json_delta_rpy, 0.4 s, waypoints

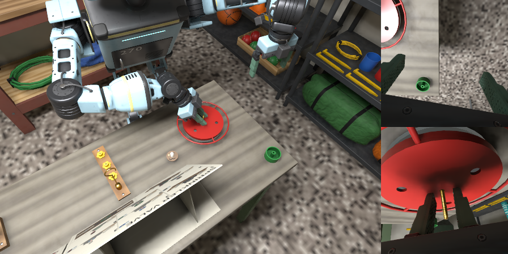R 502 109 47, 29 52 -80, -86 50 1, 26. L 517 327 241, 0 0 -100, 0 100 0, 110. Base. Camera 1002 -168 833, -51 23 -83, 39 92 1

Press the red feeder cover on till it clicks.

{"right": {"position": {"x": 0.0, "y": -0.3, "z": -4.8}, "rotation": {"roll": -1.1, "pitch": 1.2, "yaw": 0.0}}, "left": {"position": {"x": 1.6, "y": 0.5, "z": -0.8}, "rotation": {"roll": 0.0, "pitch": 0.1, "yaw": 0.0}}}
